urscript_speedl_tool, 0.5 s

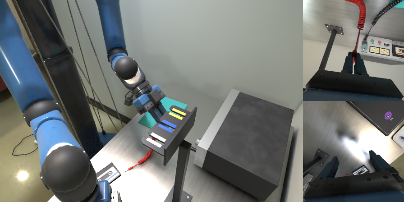R -139 521 158, 5 100 -3, -98 5 -20, 94. L 39 477 421, 58 65 -49, 63 3 78, 11. Camera 653, -1 67 74, 100 2 0

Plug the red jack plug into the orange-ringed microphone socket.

speedl(in_tool([0.000, 0.000, 0.000, 0.00, 0.00, 0.00]), a=5) # right
rq_move(0) # right
speedl(in_tool([0.054, 0.081, 0.071, -0.10, 0.34, -0.05]), a=5) # left
rq_move(254) # left
